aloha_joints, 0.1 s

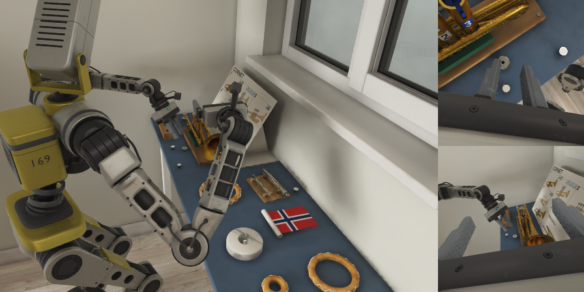R joints 19 47 18 123 -66 67 -29, 397 -206 348, 42 91 -7, 91 -42 2, 110. L joints 70 51 -79 109 -97 56 -12, 467 107 81, 24 -51 -83, -92 -40 -2, 28. Torso joints 329. Base. Camera -200 -924 763, 56 65 -52, 77 -64 2
[1.230, 0.889, -1.375, 1.894, -1.694, 0.984, -0.214, 0.26, 0.334, 0.829, 0.307, 2.144, -1.147, 1.171, -0.503, 1.00, 0.329, 0.000, 0.000, 0.000]

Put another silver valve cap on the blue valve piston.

[1.133, 0.907, -1.392, 2.018, -2.099, 0.889, 0.331, 0.26, 0.334, 0.829, 0.307, 2.145, -1.148, 1.171, -0.502, 1.00, 0.329, 0.000, 0.000, 0.000]
